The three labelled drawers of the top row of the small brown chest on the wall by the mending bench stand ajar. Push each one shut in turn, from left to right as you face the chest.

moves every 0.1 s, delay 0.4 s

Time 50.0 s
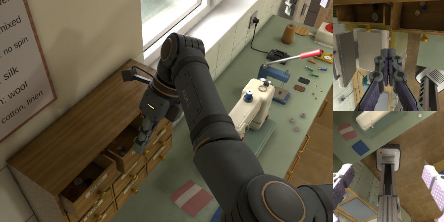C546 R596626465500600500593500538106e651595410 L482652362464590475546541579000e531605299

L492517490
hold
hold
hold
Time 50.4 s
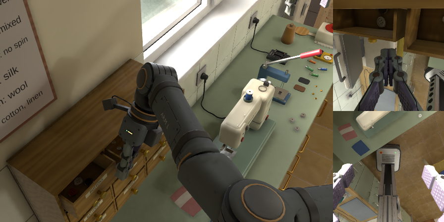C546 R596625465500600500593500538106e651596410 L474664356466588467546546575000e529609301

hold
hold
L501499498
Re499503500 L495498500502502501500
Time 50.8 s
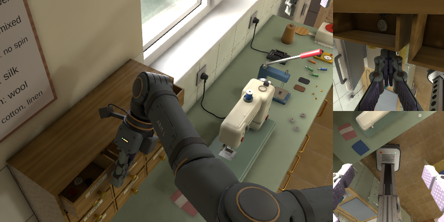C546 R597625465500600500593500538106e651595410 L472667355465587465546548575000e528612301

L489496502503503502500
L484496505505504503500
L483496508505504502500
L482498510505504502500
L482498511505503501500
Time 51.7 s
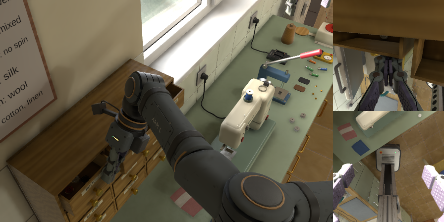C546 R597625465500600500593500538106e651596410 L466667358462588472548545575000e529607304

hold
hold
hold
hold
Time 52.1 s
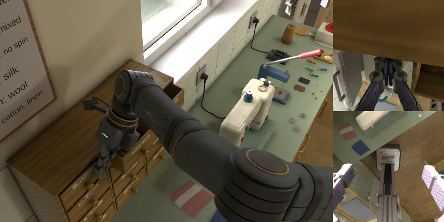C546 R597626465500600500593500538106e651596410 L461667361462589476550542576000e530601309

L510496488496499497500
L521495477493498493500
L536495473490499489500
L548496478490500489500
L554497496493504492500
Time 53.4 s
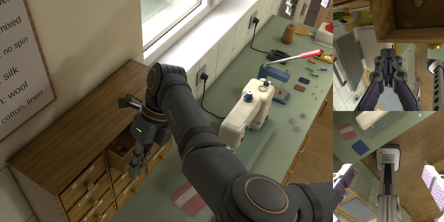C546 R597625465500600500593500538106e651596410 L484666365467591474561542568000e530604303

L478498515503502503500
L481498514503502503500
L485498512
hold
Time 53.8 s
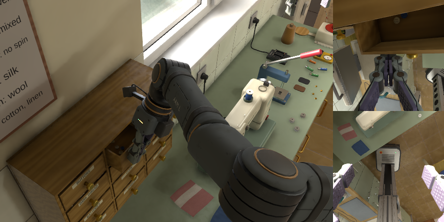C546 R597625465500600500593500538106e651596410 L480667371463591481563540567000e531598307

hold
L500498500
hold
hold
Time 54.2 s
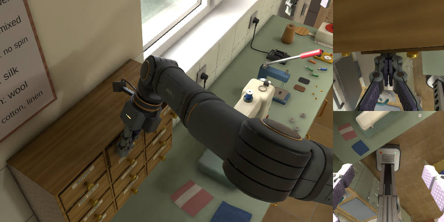C546 R597626465500600500593500538106e651596410 L473667376461591484563539567000e533592315

hold
L512490503501501501500
L524483507502503500500
L539483514504504500500
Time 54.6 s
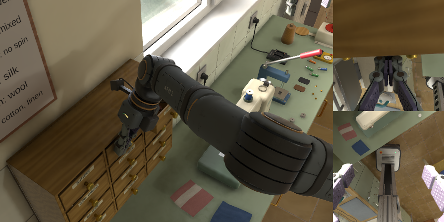C546 R597625464500600500593500538106e651596410 L472667377461591485564539567000e533591317

L550490518505505499500
L557498522507506499500
L558503525508507499500
L554507529509508499500
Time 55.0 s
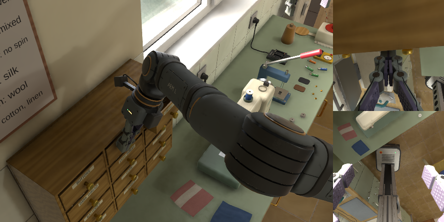C546 R596626465500600500593500538106e651596410 L477663379460591487565538566000e534590314

L546508531510508499500
L535509533510507499500
L524507532510507499500
L509505527508505500500
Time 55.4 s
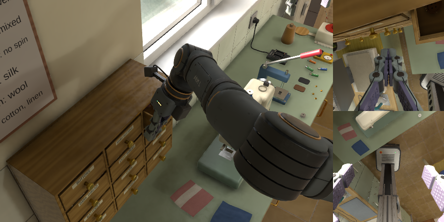C546 R597625465500600500593500538106e651596410 L492663386460591496569533564000e535588312

L497502520506503500500
L487500515504502500500
L483499513503501500500
L482499512503501501500
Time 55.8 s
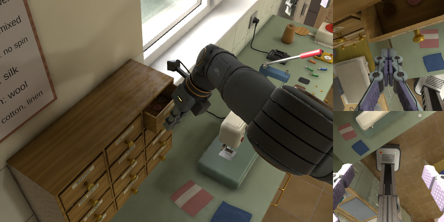C546 R597626465500600500593500538106e651596410 L503666396460591508574527562000e539581317

L482499512
L483499512502501502500
L486499510
L491498506
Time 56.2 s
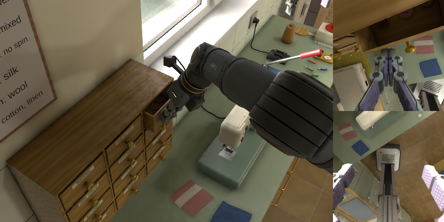C546 R597625465500600500593500538106e651596410 L499667402461591513575524561000e541579322

L496498503
hold
hold
hold
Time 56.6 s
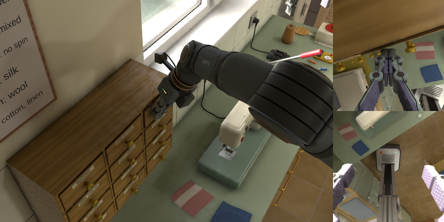C546 R597626465500600500593500538106e651596410 L493667406460590515576524561000e541579327

hold
L509496494500500500500
L520494487498499500500
L532490479497499499500
L541487473495499499540
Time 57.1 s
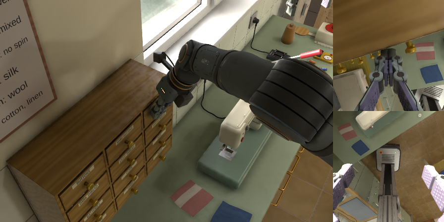C546 R597625464500600500593500538106e651596410 L493667406460590515576524561000e541579329

L544482470495499499540
L544479470496499500540
L539479473497499500540
L532481478497499500540
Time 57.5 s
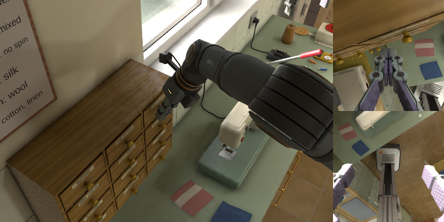C546 R596626465500600499593500538106e651596410 L498665403460591513575524561000e541579324

L524484483498500500540
L517488488498500500540
L511493493499500500540
L506496495499500500540
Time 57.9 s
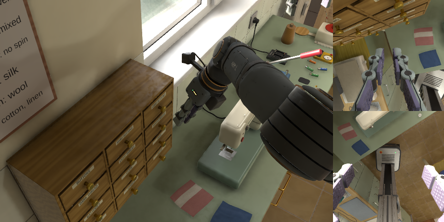C546 R597625464500600500593500538106e651596410 L511659394460591510575527561021e542578314

L503498497500500500536
L502498498
hold
hold
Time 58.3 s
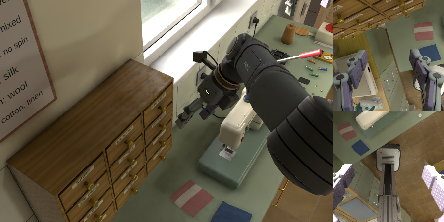C546 R597626465500600500593500538106e651596410 L516656391460591508575528560077e543578309

hold
hold
L503498498
hold
hold
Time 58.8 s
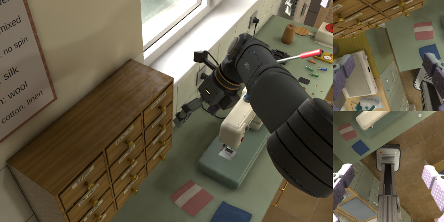C546 R597626465500600500593500538106e651596410 L516655390460591508575528560106e543578308

L503498498
hold
hold
hold
hold
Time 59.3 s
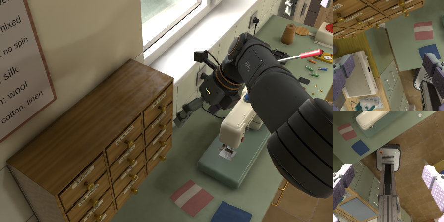C546 R597626465500600500593500538106e651596410 L517655390460591508575528560106e543578308

hold
hold
hold
hold
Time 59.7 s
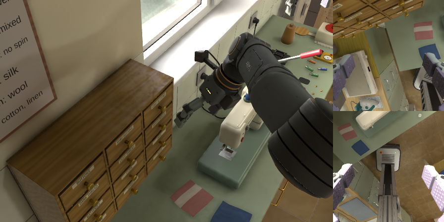C546 R597626465500600500593500538106e651596410 L517655390460591508575528560106e544578308

hold
hold
hold
hold
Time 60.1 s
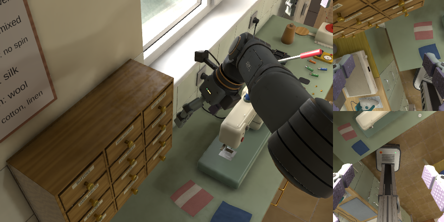C546 R597626465500600500593500538106e651596410 L517655390460591508575528560106e544578308

done
